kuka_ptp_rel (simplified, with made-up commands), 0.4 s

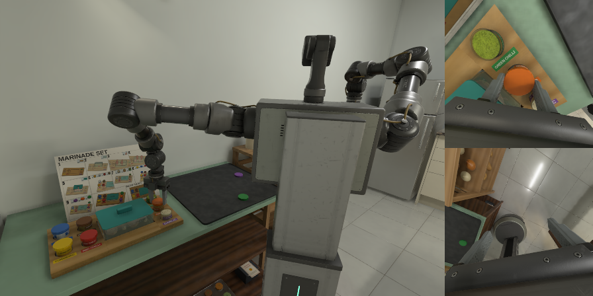R joints 133 25 -129 88 -75 39 145, 561 -279 1179, 0 0 -100, 0 -100 0, 110. L joints 69 117 -114 119 -47 -10 -96, 100 612 844, 0 0 -100, -2 -100 0, 55. Torso joints 763. Base. Camera -736 129 1402, 93 20 -30, 22 -98 3

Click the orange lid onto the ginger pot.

R: PTP_REL {A1 -0.01, A2 -0.03, A3 -0.02, A4 -0.06, A5 -0.01, A6 0.03, A7 -0.04}
L: PTP_REL {A1 0.14, A2 -0.77, A3 -0.78, A4 -0.55, A5 0.35, A6 -0.22, A7 5.56}
L: GRIP(43.7)
